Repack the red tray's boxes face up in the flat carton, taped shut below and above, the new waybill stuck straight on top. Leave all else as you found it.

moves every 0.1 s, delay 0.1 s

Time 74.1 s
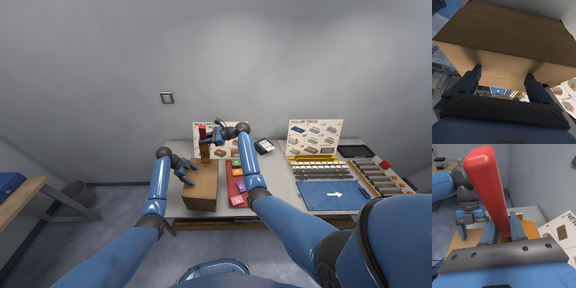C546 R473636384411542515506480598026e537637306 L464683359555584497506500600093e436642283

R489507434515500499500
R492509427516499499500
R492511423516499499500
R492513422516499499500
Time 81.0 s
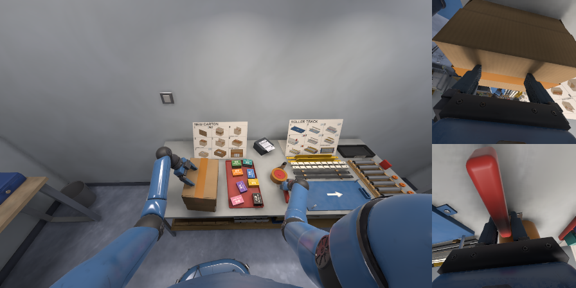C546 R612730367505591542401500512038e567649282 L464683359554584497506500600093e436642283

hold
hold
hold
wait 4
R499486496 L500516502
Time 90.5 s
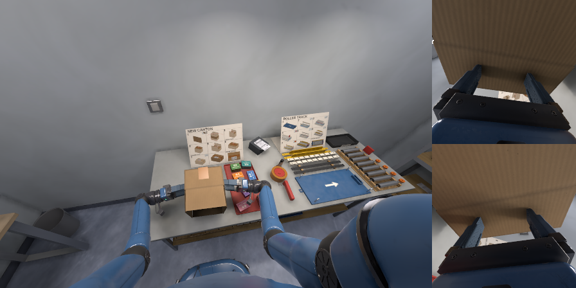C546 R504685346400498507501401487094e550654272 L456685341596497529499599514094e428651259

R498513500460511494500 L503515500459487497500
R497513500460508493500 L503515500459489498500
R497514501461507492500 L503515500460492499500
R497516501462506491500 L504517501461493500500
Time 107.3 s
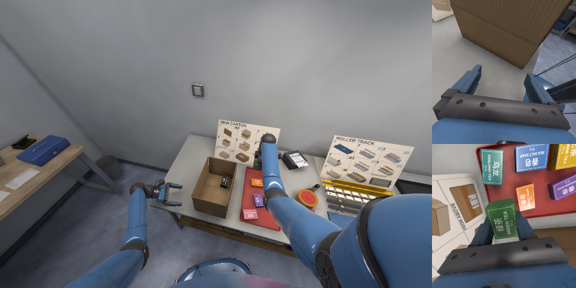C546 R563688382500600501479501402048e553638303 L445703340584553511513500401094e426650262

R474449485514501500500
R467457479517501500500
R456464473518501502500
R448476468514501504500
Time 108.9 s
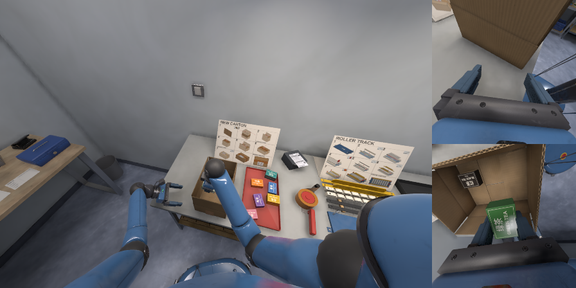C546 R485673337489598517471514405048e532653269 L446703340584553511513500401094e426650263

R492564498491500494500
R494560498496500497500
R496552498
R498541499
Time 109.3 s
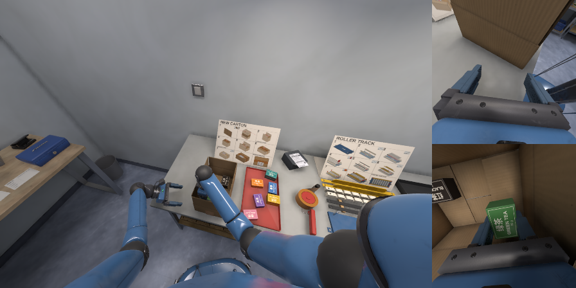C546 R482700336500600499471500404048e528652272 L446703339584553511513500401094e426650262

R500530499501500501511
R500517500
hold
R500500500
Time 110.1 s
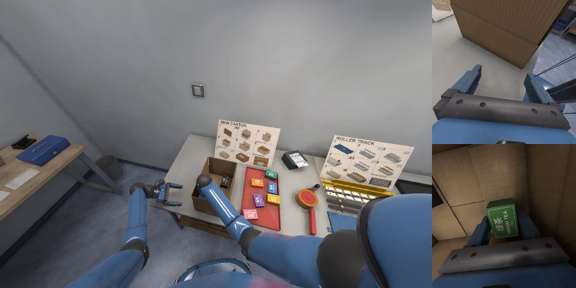C546 R481714336500600500471500404059e529652271 L446703340584553511513500401094e426650262

R500486500
R500469500
R503452501
R506441501501500500500
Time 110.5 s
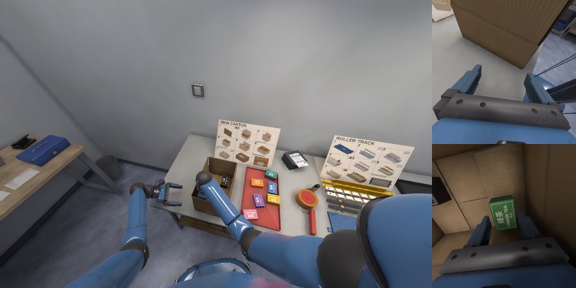C546 R481705336500600500471500404059e529652271 L446703340584553511513500401094e426650262

R508436501506500504500
R510435502512500508511
R516436504516500510500
R525442508517500510500
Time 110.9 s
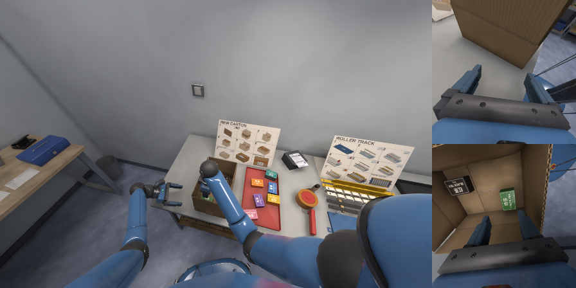C546 R485677337491599513471510405061e531653270 L446703340584553511513500401094e426650262

R541464515513498504500
R555487523508498498500
R561501527503498494500
R563506527500498492500
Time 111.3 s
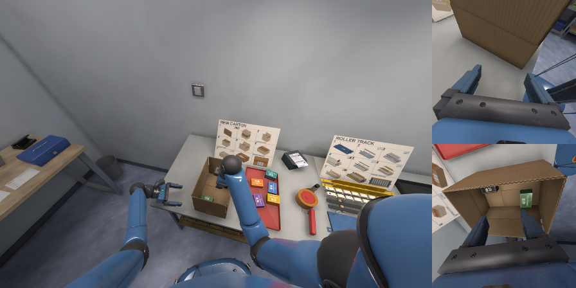C546 R504664344487595529472525407070e537655267 L445703340584553511513500401094e426650263

R563508527499498492500
R563509526498498493500
R562514525494498493500
R561521523490497493500
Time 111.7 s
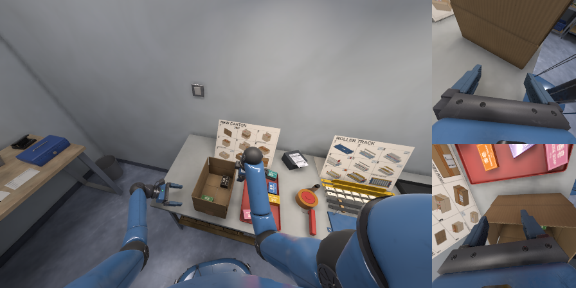C546 R531668355495597526478524405070e542654272 L446703340584553511513500401094e426650262

R557531521486497495500
R551540519483498497500
R542545514487498499500
R533546510493498500500
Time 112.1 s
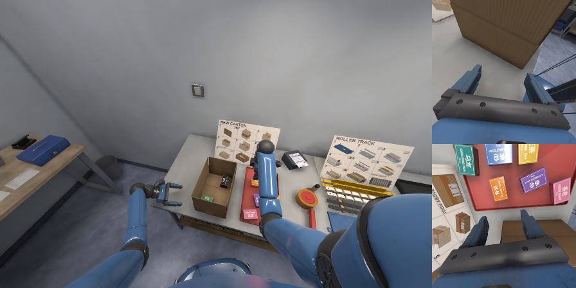C546 R554683364500600504483504401070e548650284 L445703340584553511513500401094e426650262

R523540505
R515530502500499499500
R508517501
hold
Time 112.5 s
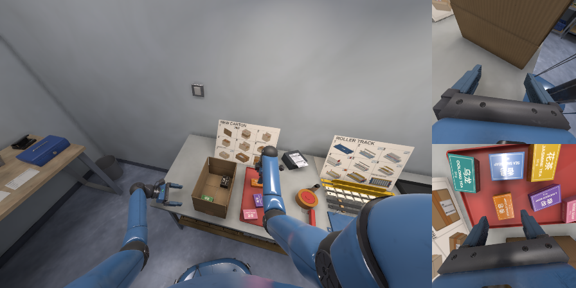C546 R563698366500600500485500401070e552648287 L445703340584553511513500401094e426650262

hold
hold
R499513500
R497526500
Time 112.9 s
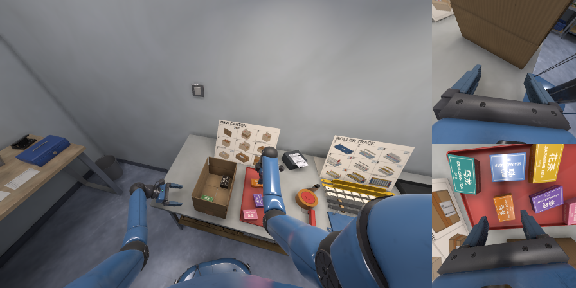C546 R564699366500600500485500401070e552648287 L446703340584553511513500401094e426650262

R497533500
R499533500
R500528500
R500520500500500500460
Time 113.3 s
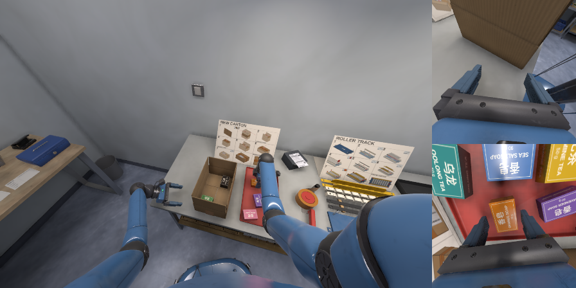C546 R563714366500600500485500401070e552648287 L446703340584553511513500401094e426650262

R500510500500500500460
R500502499500500500460
hold
R500499500500500500460
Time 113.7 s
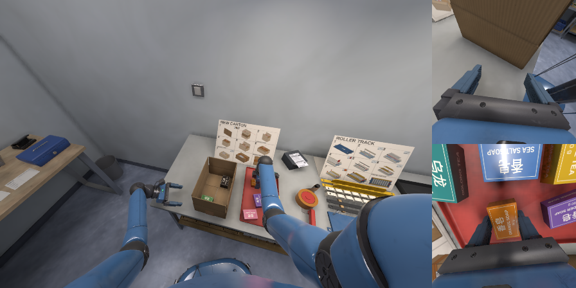C546 R563718366500600500485500401050e552648288 L446703340584553511513500401094e426650262

R500500500501500500490
R500497500501500500490
R500482500500500500490
R499465500
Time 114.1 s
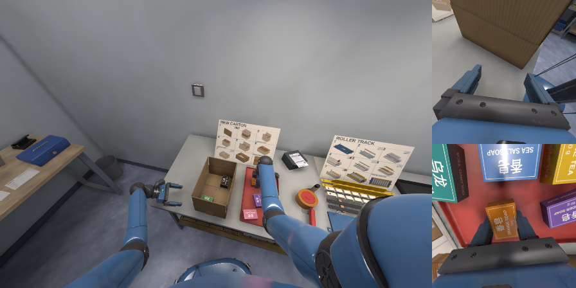C546 R563716366500600500485500401049e552648287 L445703340584553511513500401094e426650262

R496449500500504500500
R493438499500508500500
R489434500502511500500
R484435500505515500500
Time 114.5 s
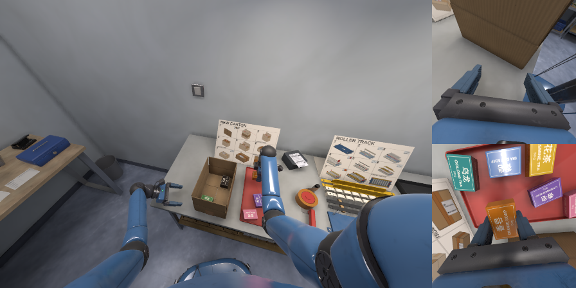C546 R561693366500600502477502403049e551648287 L445703340584553511513500401094e426650262

R475439500512522502500
R467446499518528504500
R460461498515533507500
R456475499509535511500
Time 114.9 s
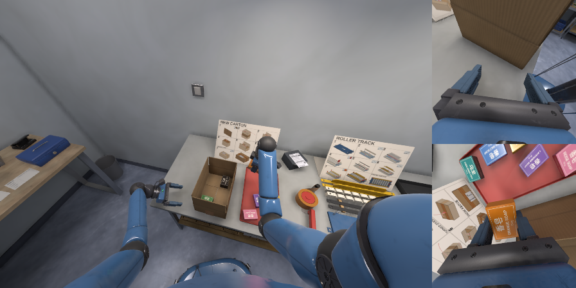C546 R549668366501598522444518419049e547649284 L445703340584553511513500401094e426650262

R455486501504536513500
R455493501501536514500
R455497501499536514500
R455499500497535513500
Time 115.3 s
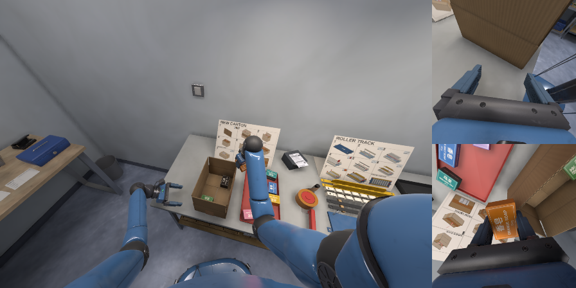C546 R529663366496596528408508462049e542650283 L446703340584553511513500401094e426650262

R455501499495535512500
R457506499493535510500
R469525501486529504500
R483546502480522499500
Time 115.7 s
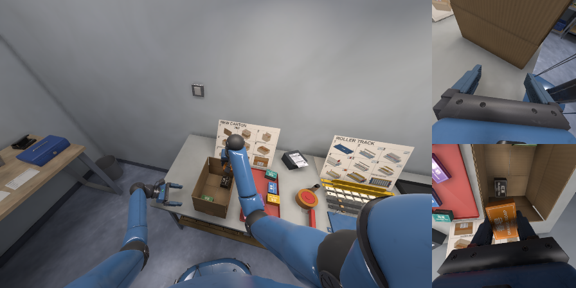C546 R510665366495598521401492513049e535648287 L446703340584553511513500401094e426650262

R498558503484512498500
R508563503491504498500
R510559501496500499500
R507550500
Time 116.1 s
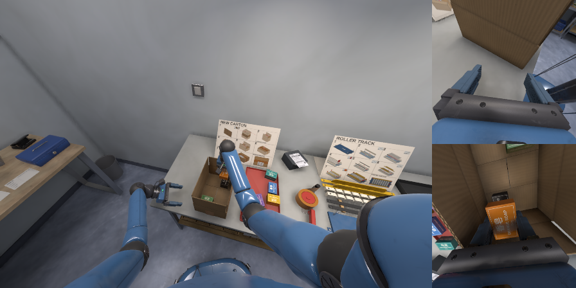C546 R509691367500600500404500529049e533645291 L446703339584553511513500401094e426650262

R504538499
R502527499501500500510
R501514500
R501505500
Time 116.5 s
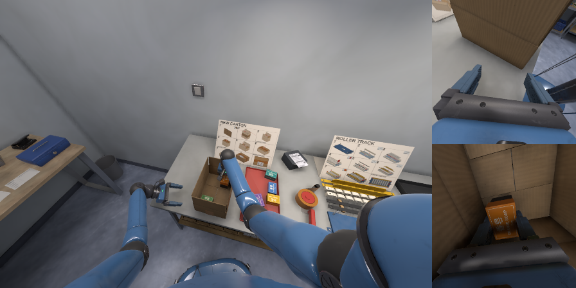C546 R511706367500600500404500529049e533645291 L446703340584553511513500401094e426650262

hold
hold
hold
hold
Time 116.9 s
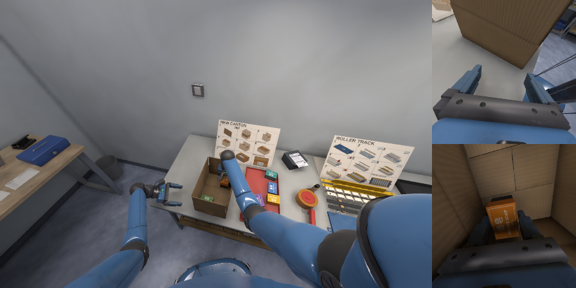C546 R511707367500600500404500529059e533645291 L445703340584553511513500401094e426650262

hold
R499485500
R499468500
R496452499
R493442498501500500500
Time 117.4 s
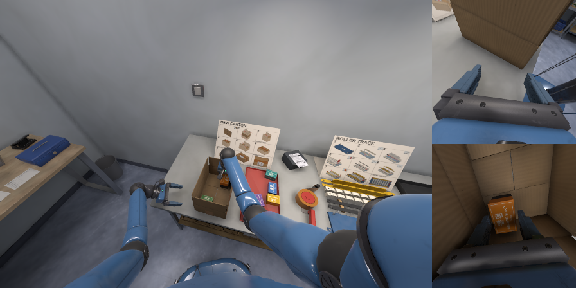C546 R511700367500600501404500529059e533645290 L446703340584553511513500401094e426650262

R491435497507500502500
R494437494514499505504
R513452484517495504500
R534470473516492502500
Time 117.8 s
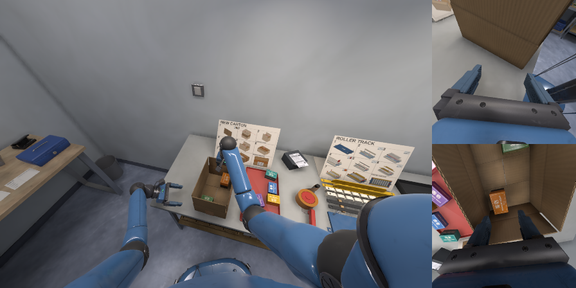C546 R508673366496599512404493528059e533646289 L446703340584553511513500401094e426650262

R550489466511491499500
R557504465505490495500
R557515467500490493500
R555522469496490493500
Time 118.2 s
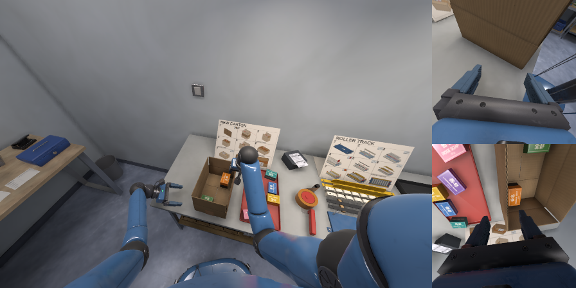C546 R526667353495596528401490513063e542654271 L445703340584553511513500401094e426650263

R551532473491491493500
R546541477486492494500
R539547482483493497500
R531548488484495499500
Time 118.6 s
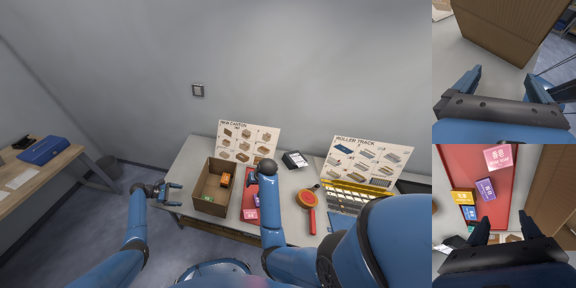C546 R549680341500599516400500500063e547656259 L446703340584553511513500401094e426650262

R523541493490496499500
R515531496
R507517497499499500500
hold
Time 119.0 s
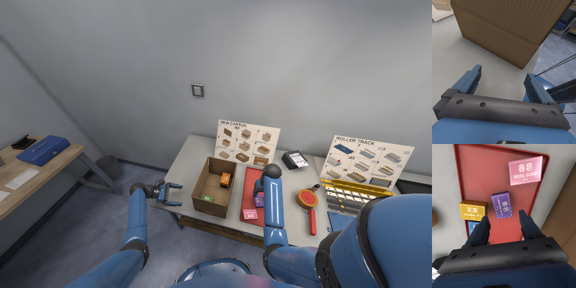C546 R559698337500600500400500494063e547656259 L445703339584553511513500401094e426650262

hold
hold
R499513501500499499503
R499527501
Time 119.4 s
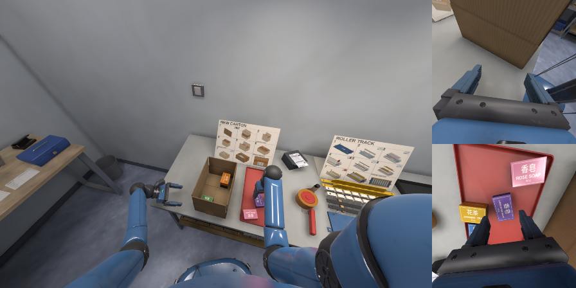C546 R559699337500600500400500493063e548656259 L446703340584553511513500401094e426650262

R499533500
R499532500
R499527500
R500520500501500500460
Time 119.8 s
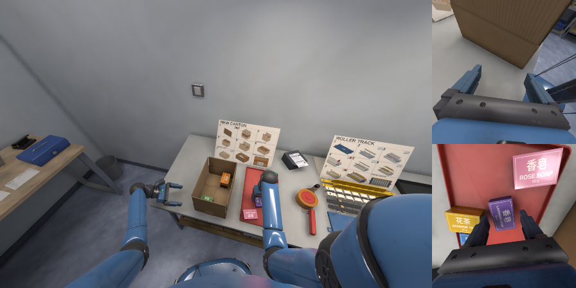C546 R559712337501600499400500492066e547656258 L445703340584553511513500401094e426650262

R501510500501500500460
R500503500500500500460
R500500499
R500499499500500500460
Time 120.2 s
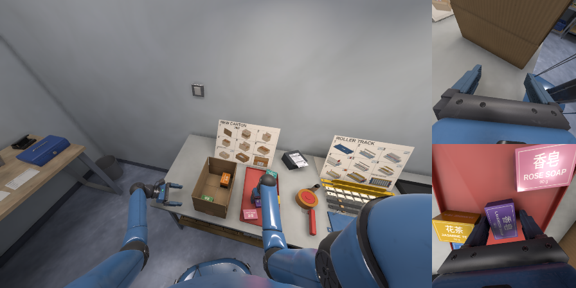C546 R559718337500600500400500492062e547656258 L446703340584553511513500401094e426650262

R500499500500500500460
R500497500500500500490
R500482500500500500490
R499464500500500500490
